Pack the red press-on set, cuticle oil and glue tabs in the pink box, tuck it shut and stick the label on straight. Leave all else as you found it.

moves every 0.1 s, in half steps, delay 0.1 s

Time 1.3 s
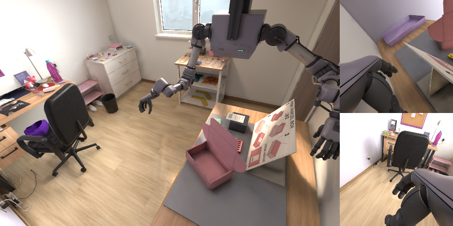C539 R442673468486591462408502539046t515517624i523578626m505578625r487576622l465578609e521653536 L648652365495600507554497584096t515512623i526395624m505394625r484394622l460398603e704616453

R504538508500474508500t499500500m500496500l500499500 L446422507488496508500
R502538510500474510500t499494501l500498500 L442430525482492510500
R504538510500476510500 L438446539476492510500
R506540510500474510500 L432464549474494510500
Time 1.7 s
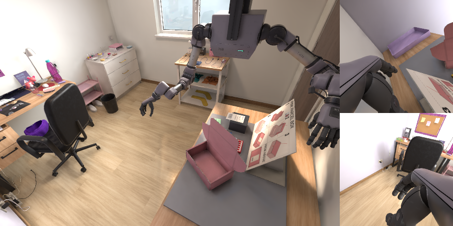C539 R443681469488591460402496520039t515520624i523574626m505574625r487575622l466576610e523655546 L635635367488599496550509586096t515512623i526395624m505394625r484394622l460398603e702616450

R504538510500474510500 L426488553474498512500
R502536510500474508500 L423508557472502512500
R502534510500476508500 L423526559470504510500
R502532510500478508500 L427536557472506510500
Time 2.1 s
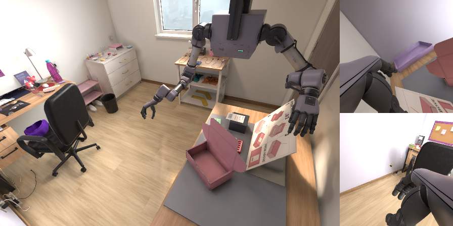C539 R444690471490590458401489501040t515519624i523574626m505574625r487575622l466575610e524655555 L619633377480595475548531582096t515512623i526395624m505394625r484394622l460398603e695630459

R502528508500482506500 L440534547476506508500
R502518504500488504500 L456526532482504504500
R504510500500494502500 L474516518490502502500
R502504500500498502500
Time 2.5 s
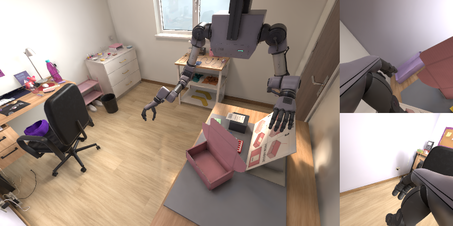C539 R444695472491590457402485489040t515519624i523574626m505574625r487575622l466575610e524655560 L607639386475589461548546574096t515512623i526395624m505394625r484394622l460398603e670652478

L500502500500502500500
hold
hold
R498496500 L498496500
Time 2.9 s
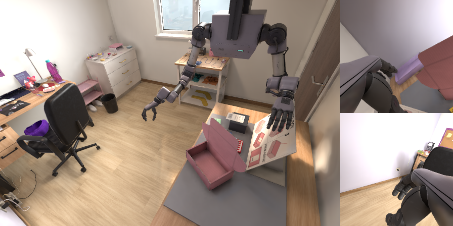C539 R445695473490590457402484489040t515519624i523574626m505574625r487575622l466575610e524655560 L607640386474588461549547573096t515512623i526395624m505394625r484394622l460398603e668653480

R500482500e498482500 L500482500e498482500
R500464498e500464500 L500464500e500464502
R500452500e498456500 L500452500e500456500
R500450500e498456502 L500450500e500456496
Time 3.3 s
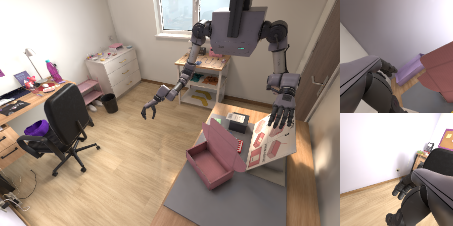C539 R444689472490590457402484489040t515519624i523574626m505574625r487575622l466575610e524651560 L607634386474588461549547573096t515512623i526395624m505394625r484394622l460398603e668649480

R500452500e498458502 L500452500e500458496
R500456500e498458500 L500456500e500458498
R500460500e498458500 L500460500e500460502
R500470500e500460498 L500470500e500460508
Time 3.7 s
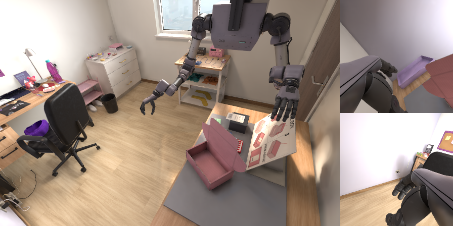C539 R444679472490590457402484489040t515519624i523574626m505574625r487575622l466575610e524641561 L607624386474588461549547573096t515512623i526395624m505394625r484394622l460398603e668640479

R500484500e502472498 L500484500e500474510
hold
hold
hold
